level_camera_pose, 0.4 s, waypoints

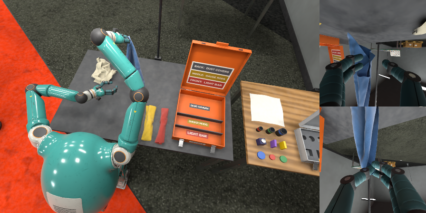R -159 644 752, 32 62 71, -91 0 41, 0, tips 0 -4 145, 12 5 147, -12 5 148. L -287 987 676, 70 31 65, -68 0 73, 43, tips 0 31 145, 12 -30 146, -12 -30 146. Base. Camera 1124, 4 89 46, 100 -5 0
R460661438532562571409500541000t500500500i500500500m500500500 L428747419570531565432500573043t500500500i500500500m500500500 B500500500

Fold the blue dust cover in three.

Rt500514493i500490495m500486493 L428747419570531565432500573044t500500501i500499500
